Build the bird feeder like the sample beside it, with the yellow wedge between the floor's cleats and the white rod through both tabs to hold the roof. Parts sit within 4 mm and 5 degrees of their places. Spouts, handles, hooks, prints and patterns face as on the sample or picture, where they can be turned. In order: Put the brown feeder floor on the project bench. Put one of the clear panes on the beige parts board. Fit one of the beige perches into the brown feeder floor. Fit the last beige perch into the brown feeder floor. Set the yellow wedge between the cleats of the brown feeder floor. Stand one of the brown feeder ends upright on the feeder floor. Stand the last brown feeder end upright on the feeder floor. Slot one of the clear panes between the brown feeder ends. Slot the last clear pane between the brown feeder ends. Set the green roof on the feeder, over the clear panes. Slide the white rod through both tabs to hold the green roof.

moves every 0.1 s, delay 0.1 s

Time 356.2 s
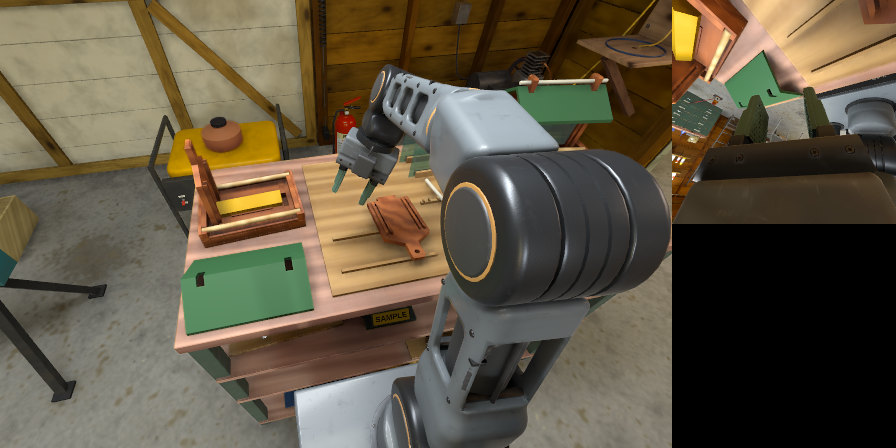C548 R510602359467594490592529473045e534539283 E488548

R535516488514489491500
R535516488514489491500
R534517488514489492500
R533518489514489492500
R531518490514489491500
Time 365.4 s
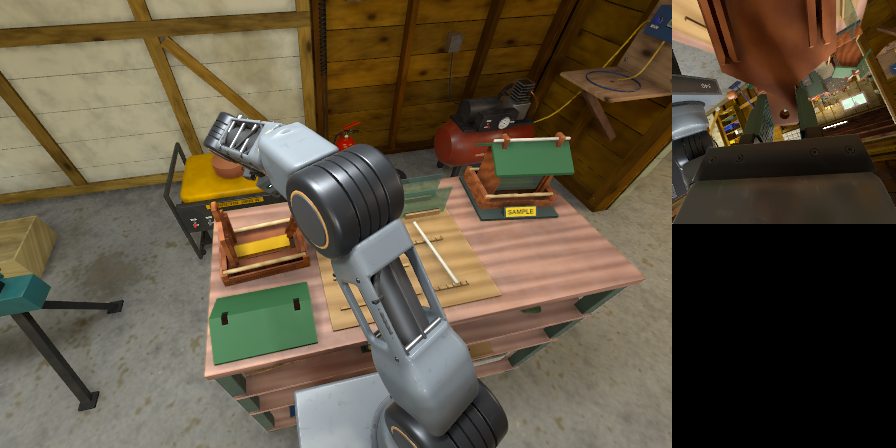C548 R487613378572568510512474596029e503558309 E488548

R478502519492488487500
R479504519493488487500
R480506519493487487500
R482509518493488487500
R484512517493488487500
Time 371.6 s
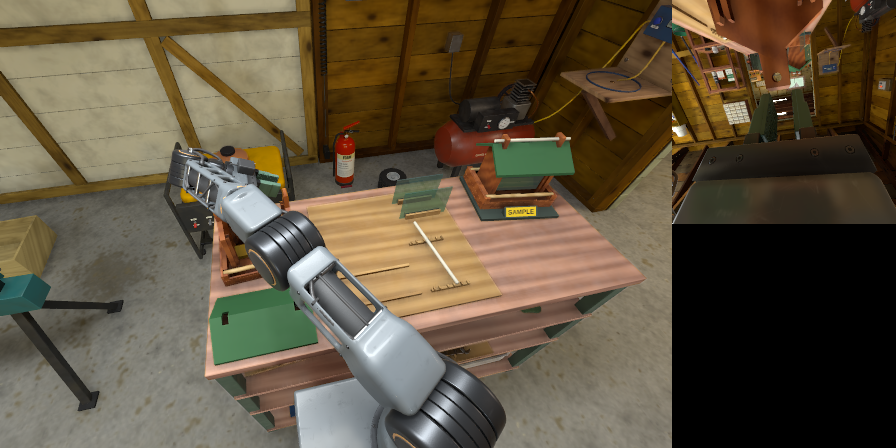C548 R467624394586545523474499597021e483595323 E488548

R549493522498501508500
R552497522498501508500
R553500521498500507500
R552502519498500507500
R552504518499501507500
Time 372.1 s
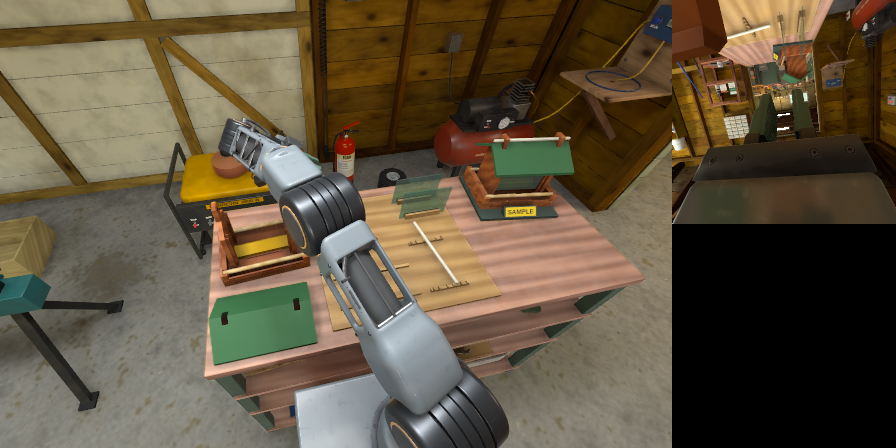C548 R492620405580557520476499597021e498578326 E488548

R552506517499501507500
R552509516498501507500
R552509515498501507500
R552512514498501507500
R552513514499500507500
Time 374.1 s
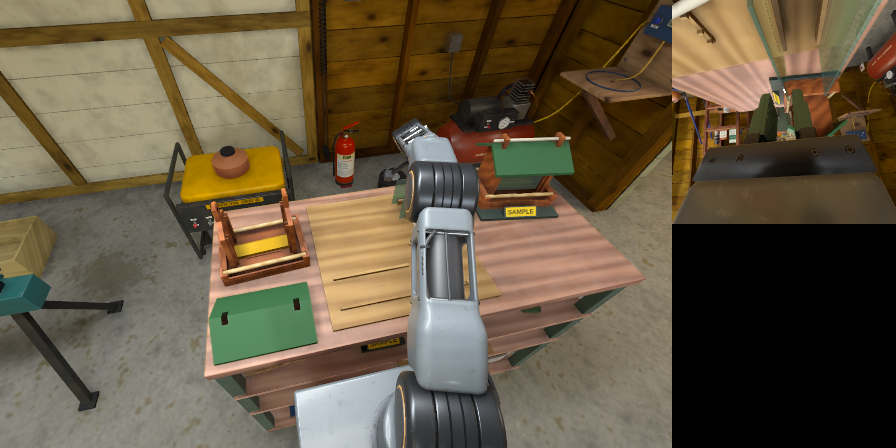C548 R574649424552585511480500598021e542582339 E488548

R500505500
R501511500
R503515501
R504516501
R503515501
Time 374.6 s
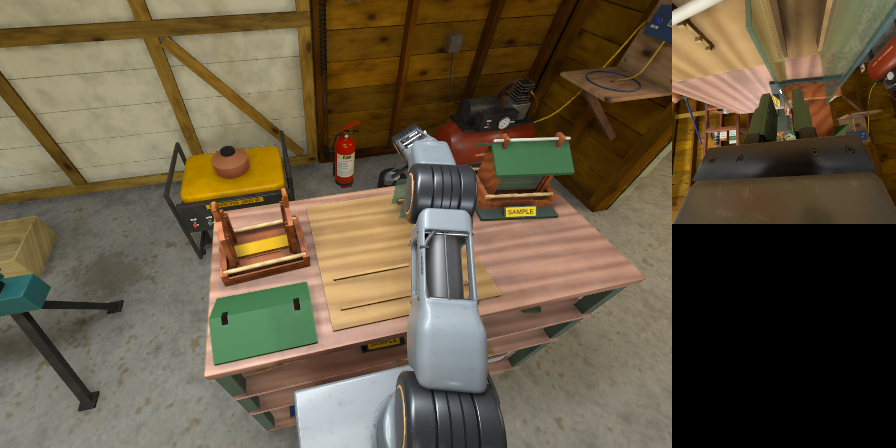C548 R575653425552585511480500598021e542584339 E488548

R502512500
R502507500
hold
hold
R499499500500500500478
hold
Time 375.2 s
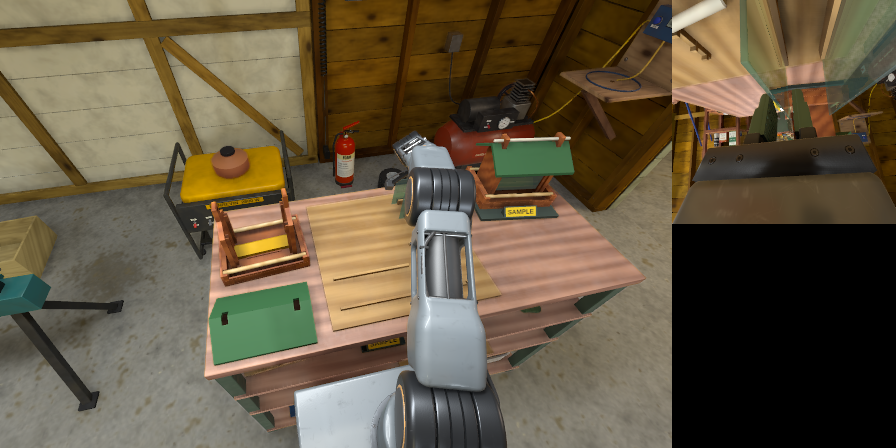C548 R576658425552585511480500598021e542586341 E488548

R500500500
hold
hold
hold
hold
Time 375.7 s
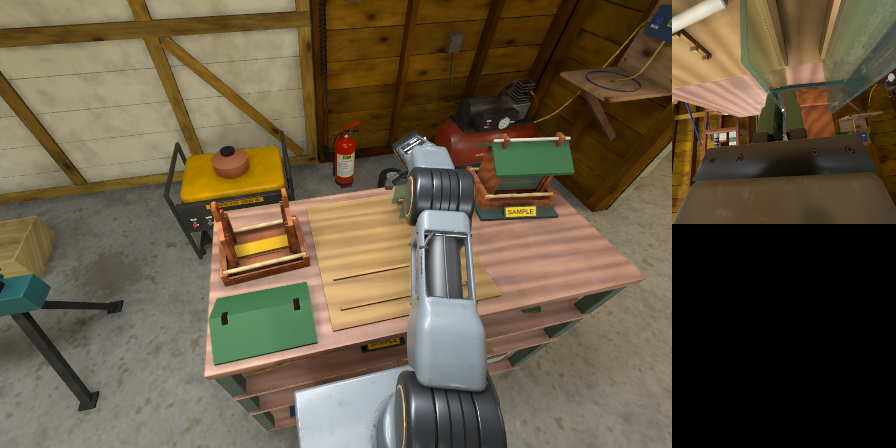C548 R576658425552585511480500598004e542586341 E488548

hold
R500499500
R500496500
R500492500
R500486500
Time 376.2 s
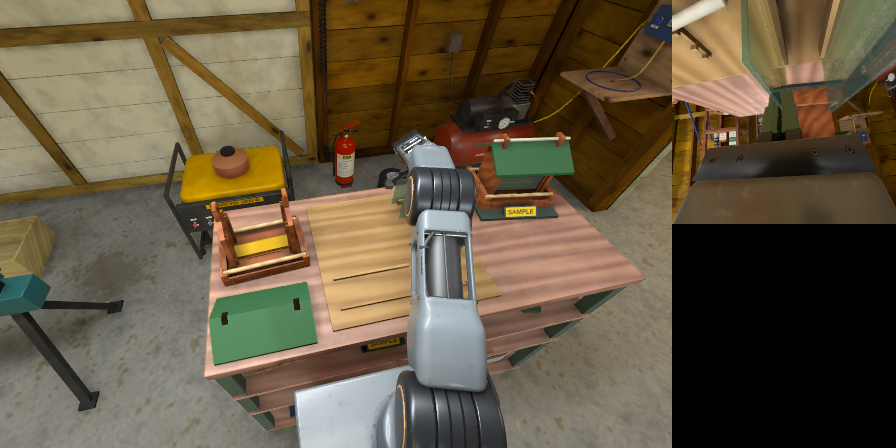C548 R576657425552585511480500598002e542586340 E488548

R500483500
R500484500
R500488500
hold
hold
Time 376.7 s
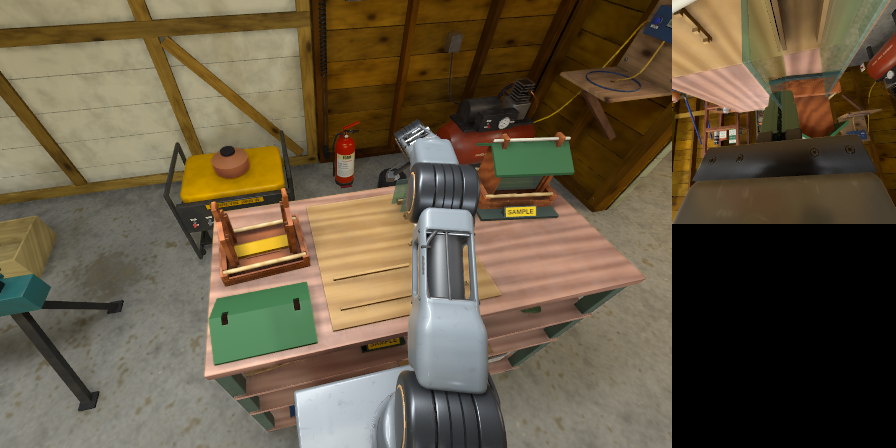C548 R576650425552585511480500598002e542583339 E488548

R500500500
hold
R500498500
R499493500500501501500
R496486499501503501500
R490477497503507503500
R482471495505511505500
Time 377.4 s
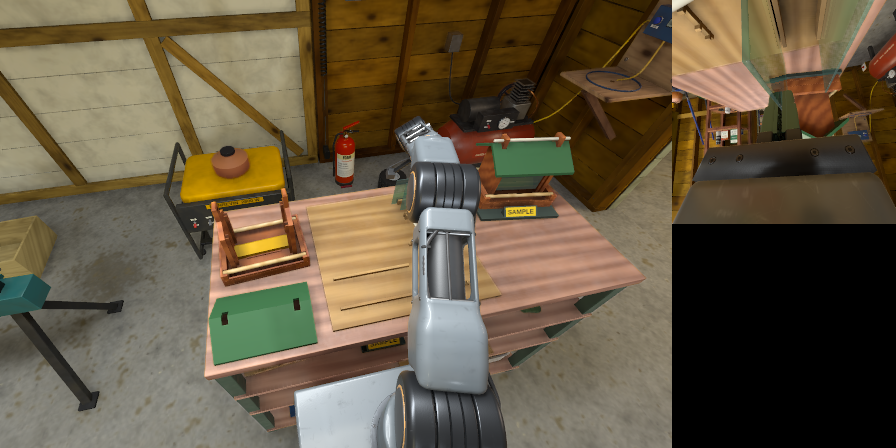C548 R575647424552585510482499598002e542582338 E488548

R478471493506515506500
R476474493506517507500
R477477494506518508500
R477480494506518508500
R477482494506517507500
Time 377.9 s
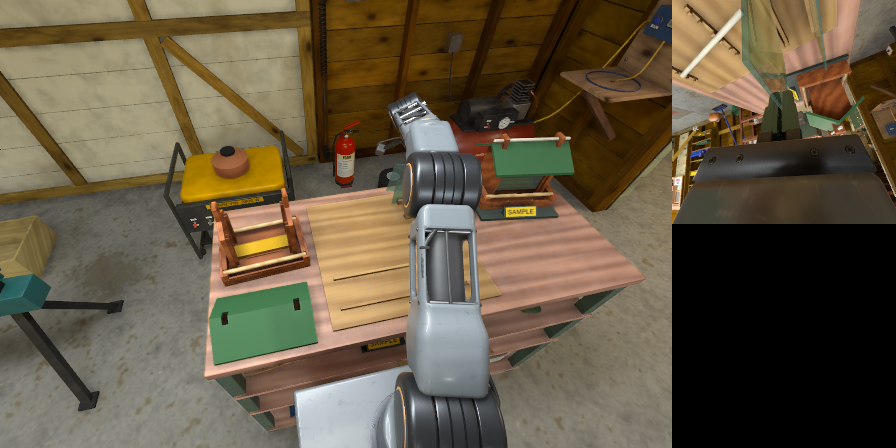C548 R564633421544590507509488599002e539575335 E488548

R477484494505518507500
R477484494505518507500
R477485495505518507500
R476484495505518507500
R476484495504518508500
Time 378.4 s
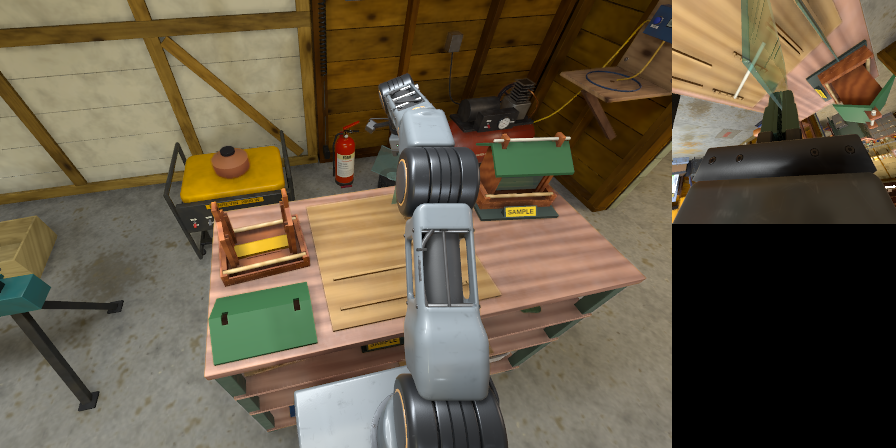C548 R552624418534594504542481589002e535571332 E488548

R474484495504518508500
R474484495504518507500
R473484495503518507500
R473485495502518507500
R472486495502519507500
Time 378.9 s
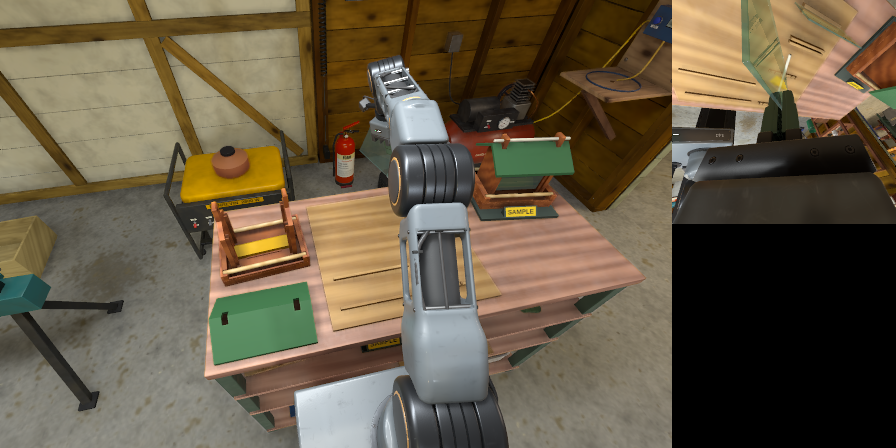C548 R538616416522598502571483568002e532569331 E488548

R472486495502519507500
R471485495502519507500
R471486495501519507500
R470486495501519507500
R469487494500519507500
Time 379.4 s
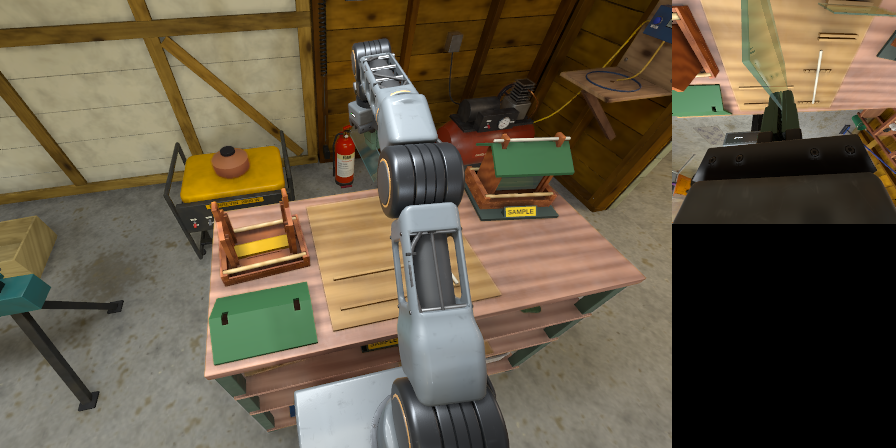C548 R523608413510600500592491539002e528568330 E488548

R469488494500518506500
R468489494499518506500
R468489494499519506500
R467490494499519507500
R467491494498519507500
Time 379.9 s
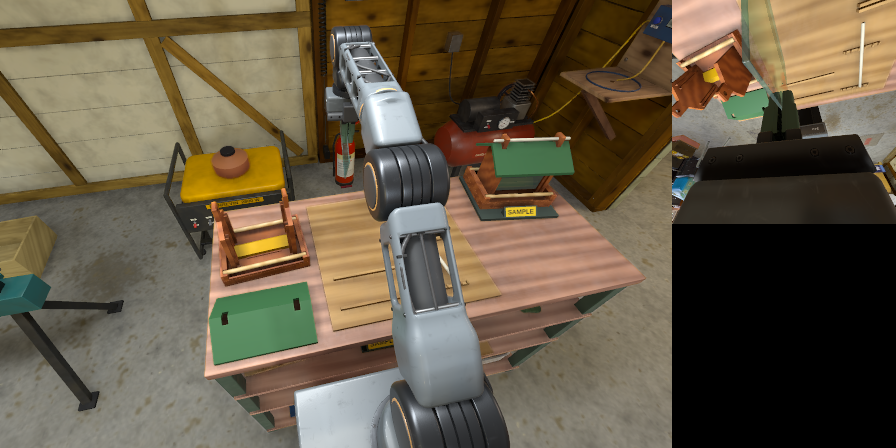C548 R507602410498600498600502505002e524569330 E488548

R467492494497519506500
R467494494496519506500
R467496493496519506500
R467497492496519506500
R467497493495519506500
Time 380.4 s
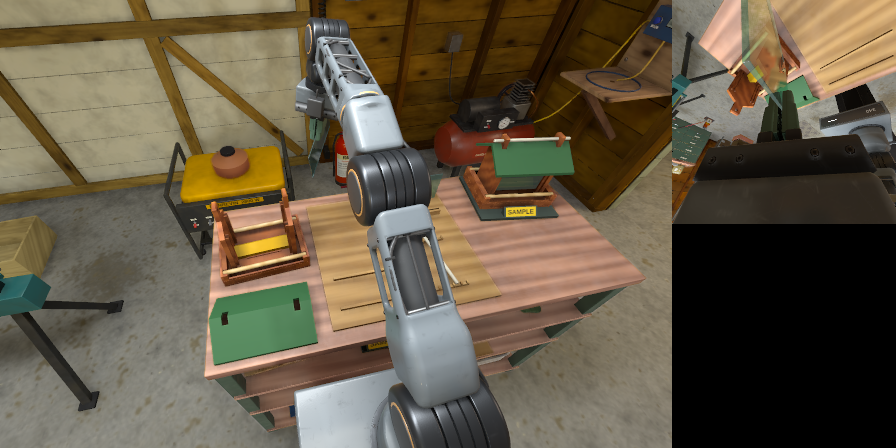C548 R489599406486599495595512471002e518572330 E488548

R468499493495518505500
R469501493494518505500
R469502492494518505500
R469503493493518505500
R470504493493518505500
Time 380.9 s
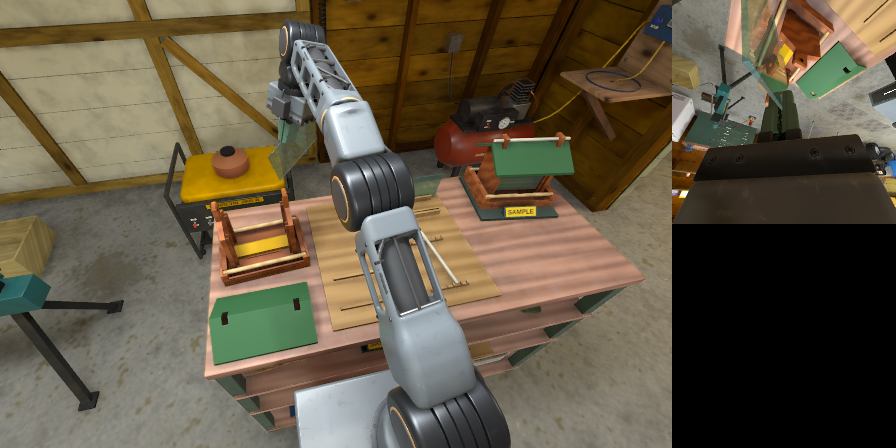C548 R472598403475596493578516440002e513574330 E488548

R471506493492518505500
R471507492492518504500
R470510493491518504500
R468513493491518504500
R468517493491517504500
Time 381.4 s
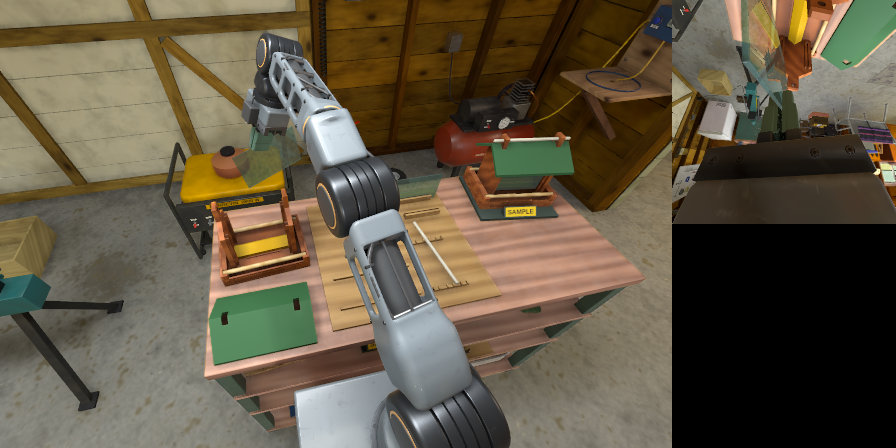C548 R456602399464593489553510416002e508576330 E488548

R470521493492515504500
R473526494492513503500
R483523496495509502500
R492517498498504501500
R498507499
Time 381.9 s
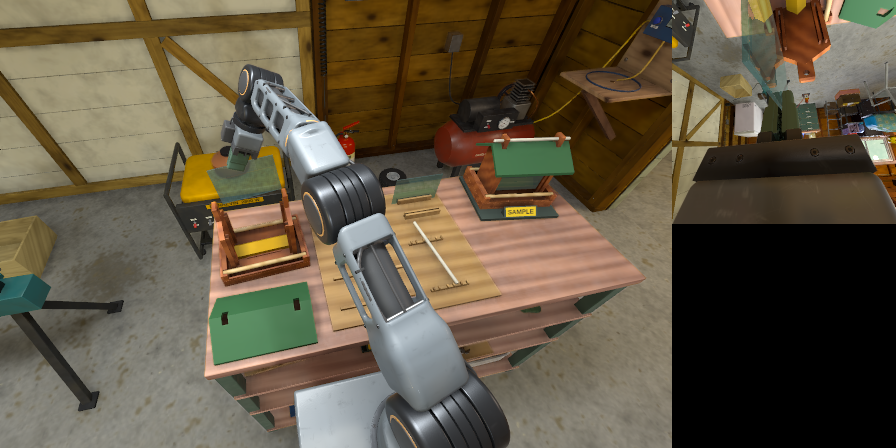C548 R442614396456589486529500404002e504577328 E488548

R500503500500500500500
hold
hold
R501499500
hold
R501499500
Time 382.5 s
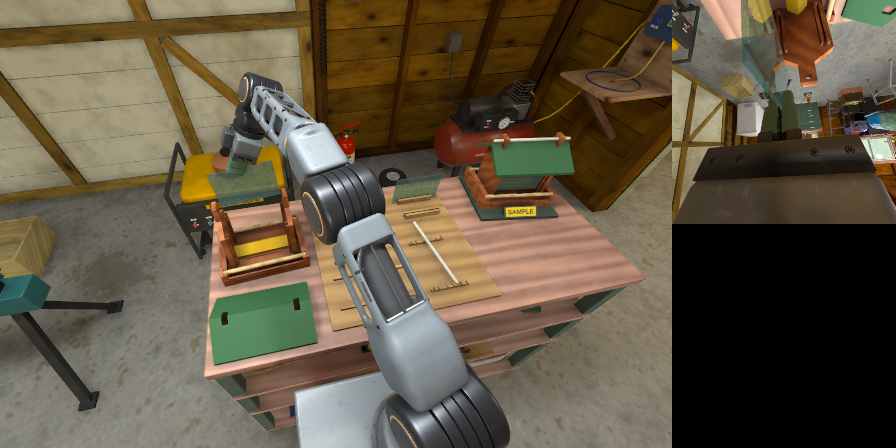C548 R441616396455588487528500404002e503577328 E488548

hold
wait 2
R501501500
R501503499
R501505499
R500505500
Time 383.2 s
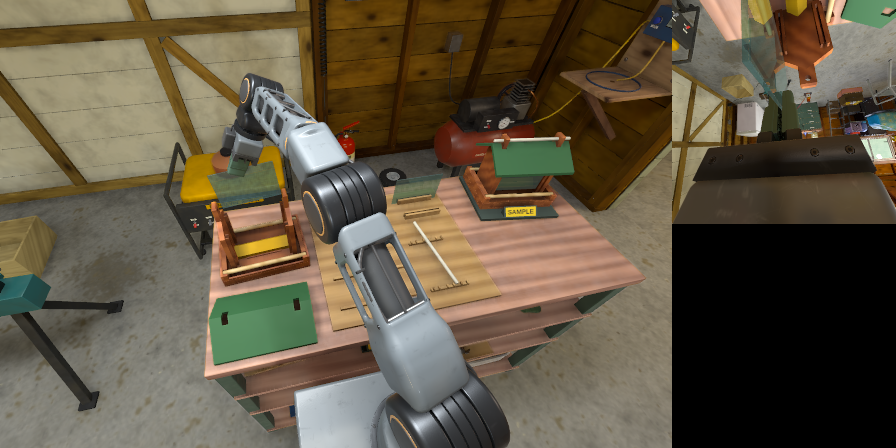C548 R442617395455588487528500404002e504576328 E488548

R500505500
R499504500
R498504499
R498505499
R499506500
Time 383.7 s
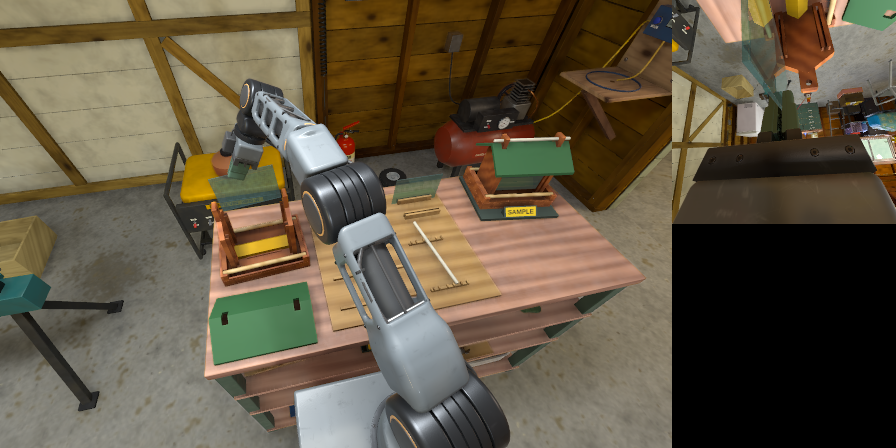C548 R441619395455588487528500404002e504576328 E488548

R501505500500501501500
R502505501499501502500
R503504501499500502500
R503504501499500502500
R503504501499500503500
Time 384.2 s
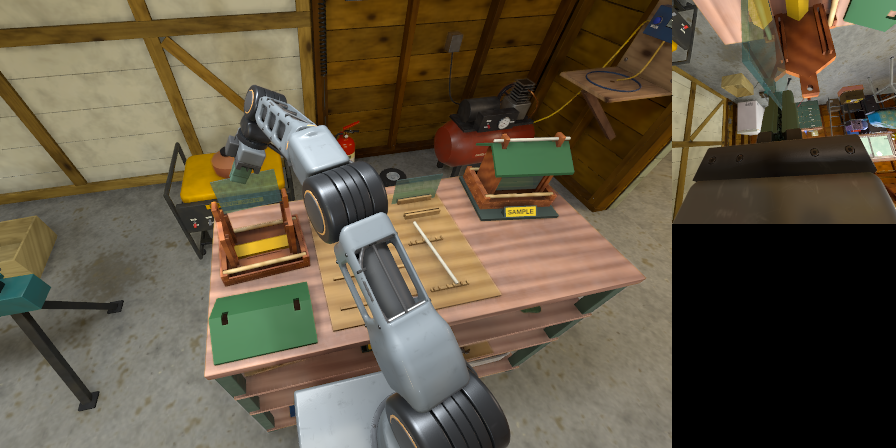C548 R441622395453587486528499404002e504576328 E488548

R503504501499500503500
R502505501
R502505500500500501500
hold
hold
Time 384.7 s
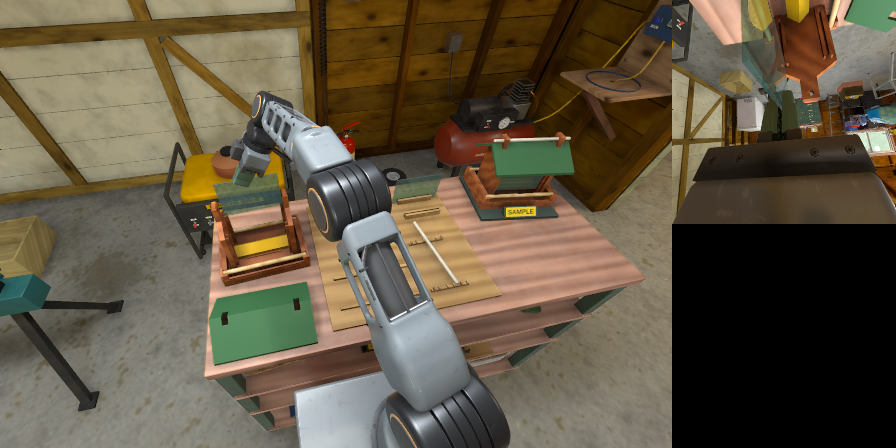C548 R443625396450585485528500404002e506576328 E488548

hold
hold
R500505500
R500510500
R500518500
R500523500
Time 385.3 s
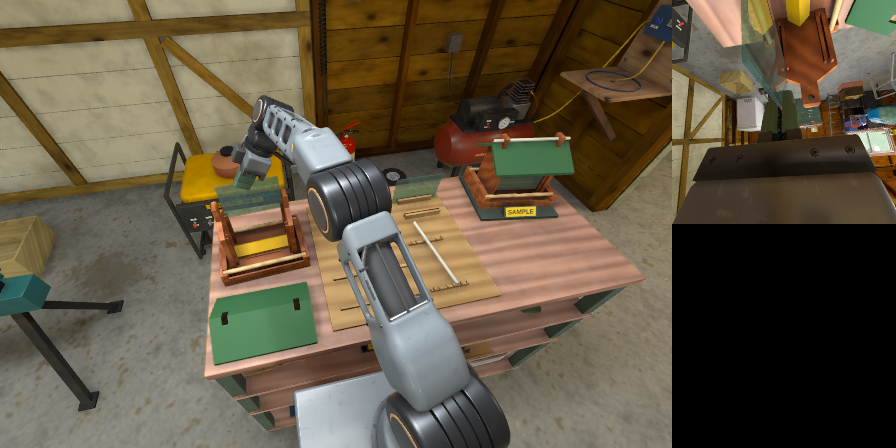C548 R443627396450585485528500404002e506576328 E488548

R500527500
R500527500
R500527500
R500526500
R501523500
